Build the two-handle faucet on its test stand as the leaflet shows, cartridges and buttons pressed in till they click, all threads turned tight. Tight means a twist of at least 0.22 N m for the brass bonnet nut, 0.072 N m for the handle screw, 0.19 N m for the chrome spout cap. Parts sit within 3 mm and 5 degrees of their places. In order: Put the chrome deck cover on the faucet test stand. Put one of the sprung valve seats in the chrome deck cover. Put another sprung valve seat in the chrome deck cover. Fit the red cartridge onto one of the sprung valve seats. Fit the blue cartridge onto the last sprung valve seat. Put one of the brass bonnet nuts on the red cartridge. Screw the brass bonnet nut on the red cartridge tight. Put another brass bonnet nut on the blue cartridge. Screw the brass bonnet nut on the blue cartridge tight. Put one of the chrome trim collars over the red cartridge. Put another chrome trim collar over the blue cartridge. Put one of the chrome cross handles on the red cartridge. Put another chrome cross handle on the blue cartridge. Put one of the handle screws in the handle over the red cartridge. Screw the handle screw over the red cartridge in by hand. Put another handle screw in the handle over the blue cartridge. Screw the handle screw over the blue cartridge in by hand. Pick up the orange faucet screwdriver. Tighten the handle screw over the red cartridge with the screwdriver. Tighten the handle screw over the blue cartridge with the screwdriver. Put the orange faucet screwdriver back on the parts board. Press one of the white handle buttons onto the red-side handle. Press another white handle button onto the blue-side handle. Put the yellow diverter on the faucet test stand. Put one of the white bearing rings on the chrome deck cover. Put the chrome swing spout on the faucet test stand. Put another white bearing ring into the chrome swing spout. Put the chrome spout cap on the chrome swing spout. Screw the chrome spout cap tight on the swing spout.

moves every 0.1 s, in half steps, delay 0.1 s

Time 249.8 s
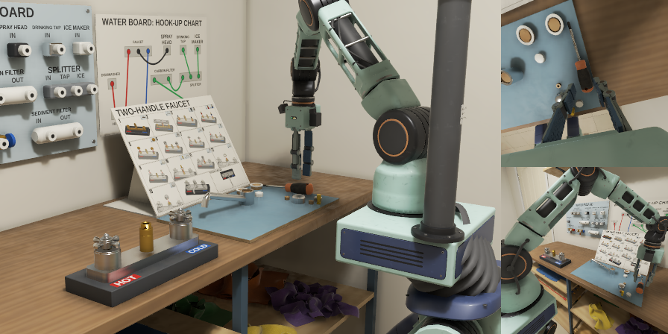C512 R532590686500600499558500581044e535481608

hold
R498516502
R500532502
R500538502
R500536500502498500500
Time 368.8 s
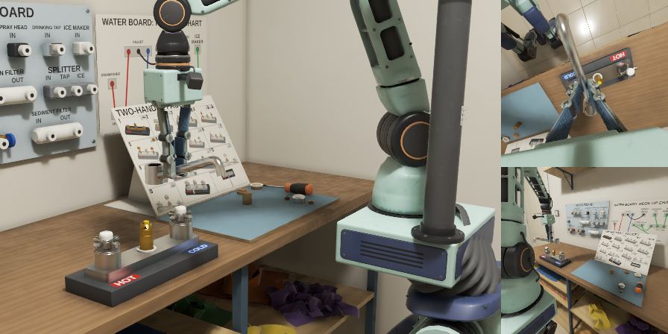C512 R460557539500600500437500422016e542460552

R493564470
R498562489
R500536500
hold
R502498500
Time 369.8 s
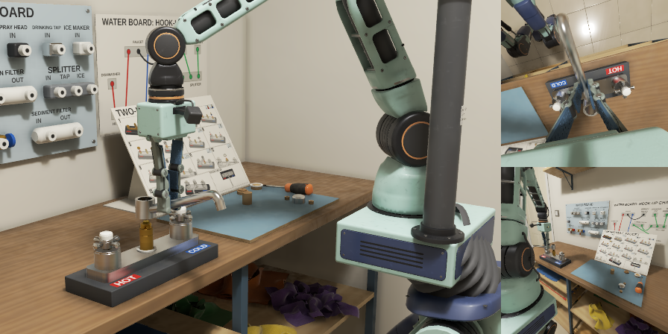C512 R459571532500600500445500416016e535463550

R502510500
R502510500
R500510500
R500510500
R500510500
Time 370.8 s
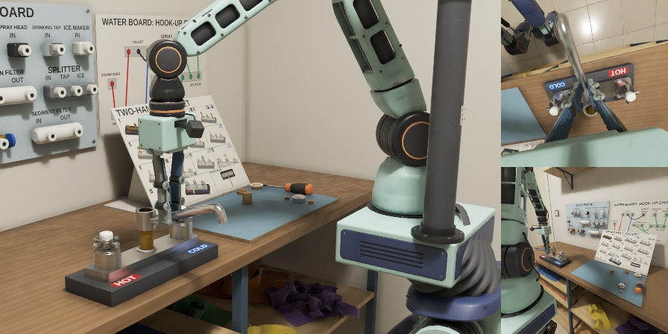C512 R459577532500600501447501416016e533464549

R500510500
R500510500
R500510500
R500510500
R502510500
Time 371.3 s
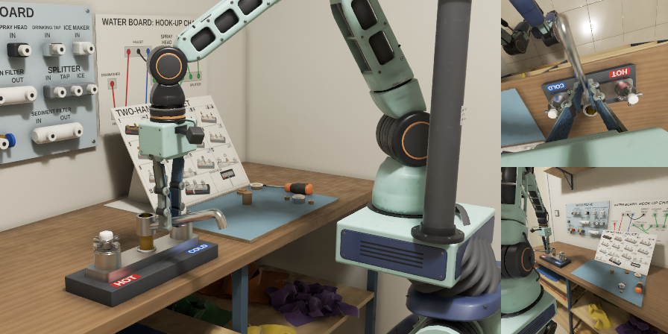C512 R459579532500600501447501416016e532464549

R502510500
R500510500
R500508500500500500500
R500508500
R500508500
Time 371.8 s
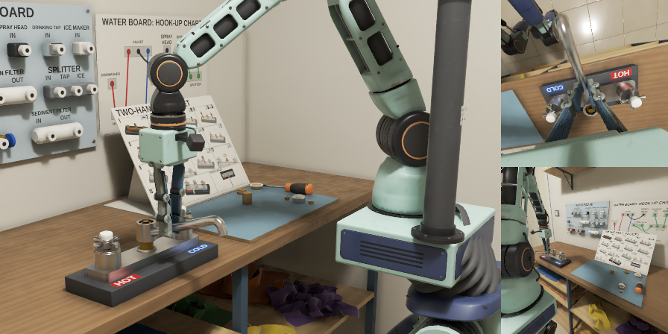C512 R459583532500600501447501415016e531465549

R500510500
R500510500
R500510500
R502510500
R502510500
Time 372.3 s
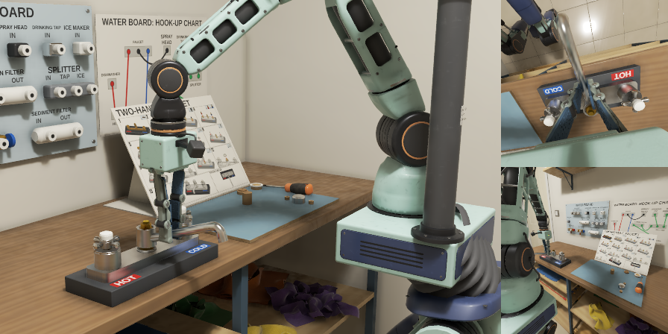C512 R459585532499600501447501415016e529466549

R500510500
R500508500
R500498500
hold
hold
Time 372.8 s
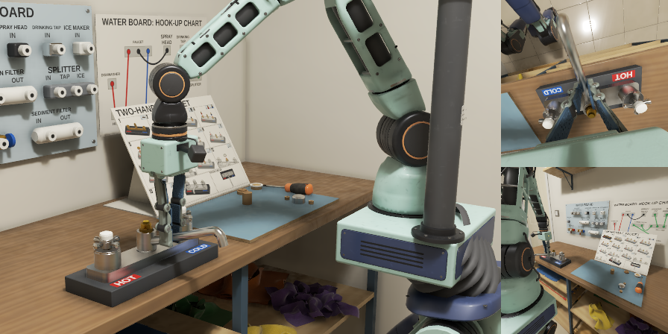C512 R459587532499600502447501415016e529466548

hold
hold
hold
R500500500500500500514
hold
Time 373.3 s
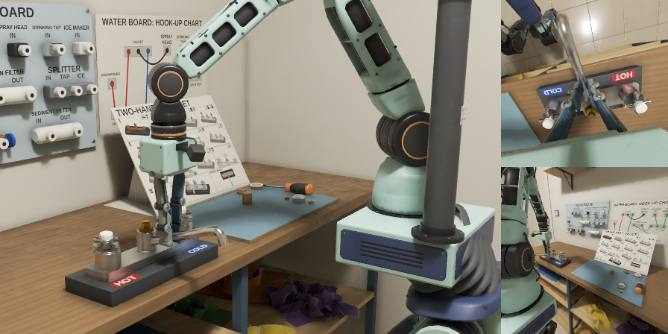C512 R459587532499600502447501415016e529466548

hold
hold
hold
hold
R500474502500500500520
R501446504
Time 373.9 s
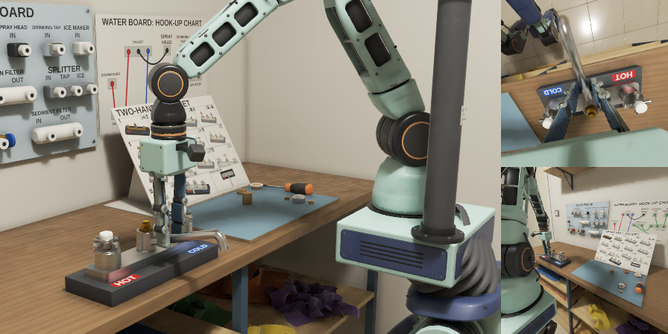C512 R459586532500600502447501415030e529466548

R505426519500504500500
R508424536500508500500
R514448559500520500500
R519478578500532498500
R522500593498538498500
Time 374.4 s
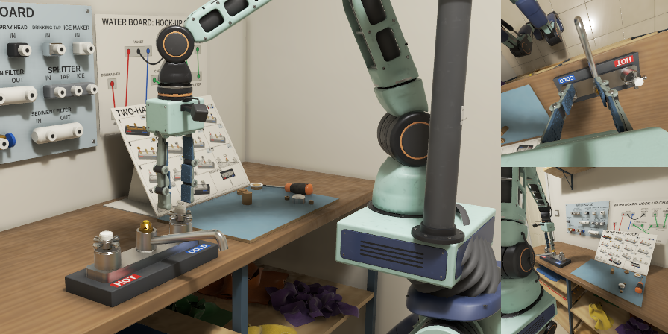C512 R462570542499600501438500422050e539461552

R525508602500538500500
R526512608500538500500
R526514606500538498500
R526514606500538498500
R524512604502538500500
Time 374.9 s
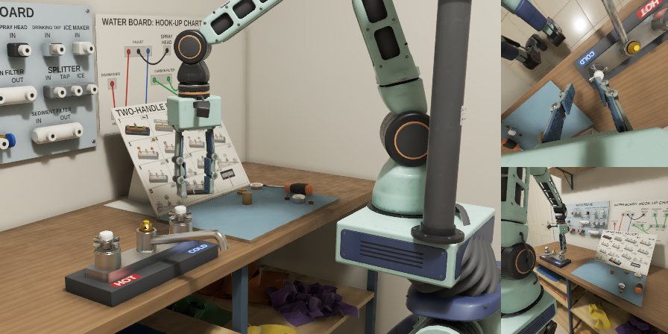C512 R469573570500600500414500449050e543459558

R524512604502538500500
R526512606502538500500
R526512608500538500500e486506520
R524512606500538500500
R524514606502536498500
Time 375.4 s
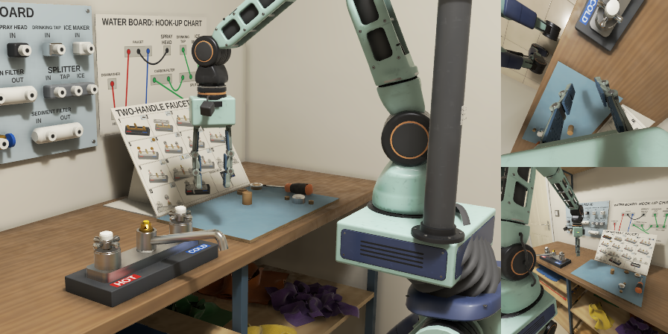C512 R475576599500600500401500483050e543460564

R526514608502538498500
R526514606502538500500
R524512604502536500500
R524512604502538500500
R526514606500538500500
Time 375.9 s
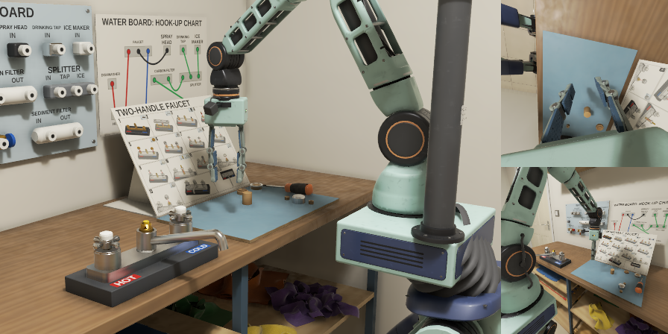C512 R482579628501600500402501518050e536464574

R526512604500536500500
R524512606502538500500e474532546
R524514604502538500500e473536548
R524514604502538500500e476540553
R526512606502538500500e482544558
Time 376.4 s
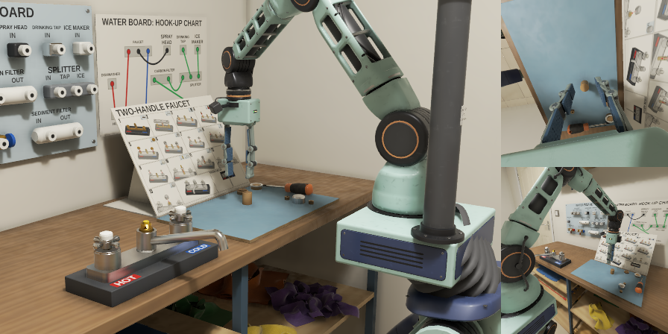C512 R489583657501600499415501552050e529473588

R526512606502538500500e485548562
R524514604502536500500e489552565
R524514606502536502500e492558568
R524514606502538502500
R525516600502536500500
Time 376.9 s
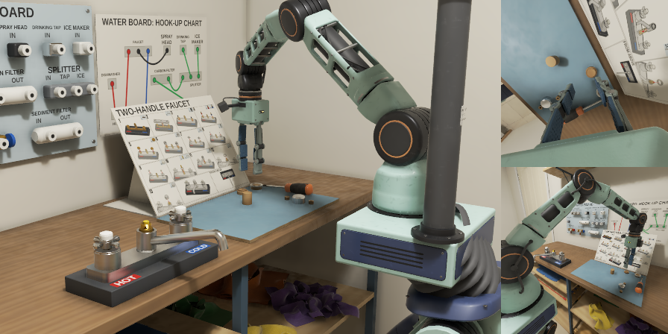C512 R496586686500600499438501579050e525487606

R517526574502526500500
R510532546502516500500
R504522521502508500500
hold
hold
